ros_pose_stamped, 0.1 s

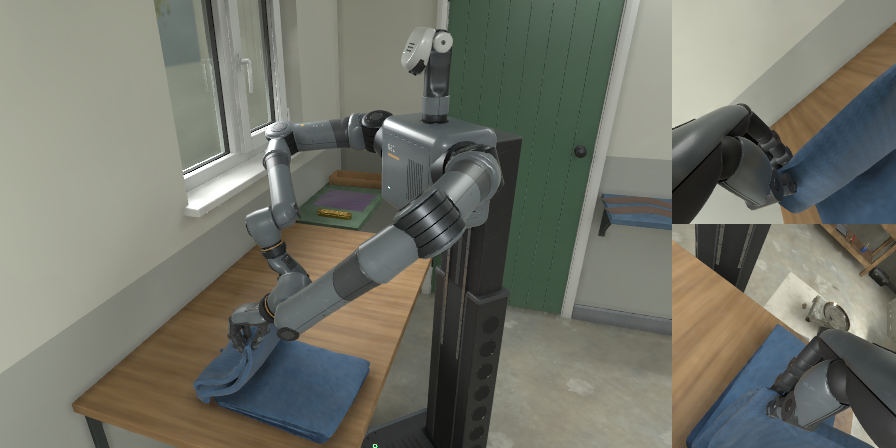R 435 -63 212, 18 -18 -97, -67 70 -26, 2, tips 18 31 125, 24 50 125, 6 50 125, -13 46 120. L 575 72 209, 13 -13 -98, -68 71 -18, 4, tips 13 -33 123, 24 -53 125, 6 -54 127, -13 -50 122. Base. Camera 709 962 895, -34 -85 -41, -92 39 -3
right_pose: {position: {x: 0.4354, y: -0.0626, z: 0.2119}, orientation: {x: -0.369, y: 0.920, z: -0.120, w: 0.049}}
right_gripper: {position: 0.0022}
right_thumb: {thumb_x: 0.0183, thumb_y: 0.0314, thumb_z: 0.1248}
right_index: {index_x: 0.0237, index_y: 0.0503, index_z: 0.1249}
right_middle: {middle_x: 0.0056, middle_y: 0.0498, middle_z: 0.1252}
right_ring: {ring_x: -0.0125, ring_y: 0.0463, ring_z: 0.1198}
left_pose: {position: {x: 0.5749, y: 0.0720, z: 0.2095}, orientation: {x: -0.370, y: 0.925, z: -0.083, w: 0.036}}
left_gripper: {position: 0.0035}
left_thumb: {thumb_x: 0.0135, thumb_y: -0.0331, thumb_z: 0.1235}
left_index: {index_x: 0.0240, index_y: -0.0528, index_z: 0.1250}
left_middle: {middle_x: 0.0056, middle_y: -0.0536, middle_z: 0.1268}
left_ring: {ring_x: -0.0128, ring_y: -0.0505, ring_z: 0.1222}
base: {forward: 0.0000, left: 0.0000, turn_left: 0.000}

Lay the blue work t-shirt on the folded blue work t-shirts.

right_pose: {position: {x: 0.4317, y: -0.0589, z: 0.2078}, orientation: {x: -0.369, y: 0.920, z: -0.124, w: 0.049}}
right_gripper: {position: 0.0000}
right_thumb: {thumb_x: 0.0213, thumb_y: 0.0691, thumb_z: 0.1082}
right_index: {index_x: 0.0218, index_y: 0.0292, index_z: 0.1151}
right_middle: {middle_x: 0.0056, middle_y: 0.0386, middle_z: 0.1189}
right_ring: {ring_x: -0.0128, ring_y: 0.0443, ring_z: 0.1188}
left_pose: {position: {x: 0.5722, y: 0.0761, z: 0.2063}, orientation: {x: -0.370, y: 0.924, z: -0.088, w: 0.036}}
left_gripper: {position: 0.0005}
left_thumb: {thumb_x: 0.0212, thumb_y: -0.0672, thumb_z: 0.1087}
left_index: {index_x: 0.0221, index_y: -0.0335, index_z: 0.1159}
left_middle: {middle_x: 0.0056, middle_y: -0.0388, middle_z: 0.1188}
left_ring: {ring_x: -0.0121, ring_y: -0.0476, ring_z: 0.1205}
base: {forward: 0.0001, left: 0.0000, turn_left: 0.000}
